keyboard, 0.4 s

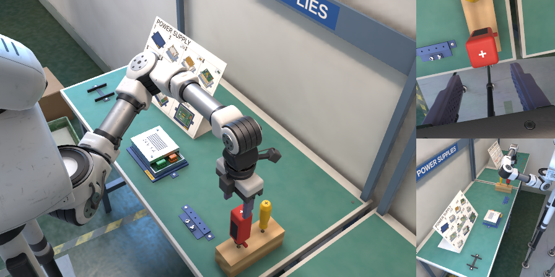R 71 822 623, 1 100 0, 59 -1 -81, 60. Base. Camera 1094, 0 70 72, 100 0 0

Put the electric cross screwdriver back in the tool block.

> a9 r14 s6
